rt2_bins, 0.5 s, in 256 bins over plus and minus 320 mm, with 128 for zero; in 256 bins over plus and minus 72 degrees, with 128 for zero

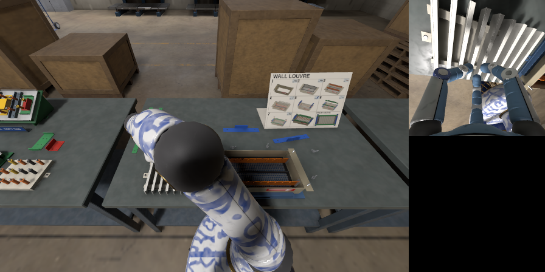R 358 317 963, 0 -16 -99, -24 -96 16, 16, tips 0 -16 146, 14 8 147, -14 8 147. Base. Head 0 49. Camera 18 152 1547, 66 0 -75, 0 -100 0

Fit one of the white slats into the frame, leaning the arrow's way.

0 131 159 127 125 132 149 226 128 128 128 128 128 128 128 128 128 128 128 128 128 128
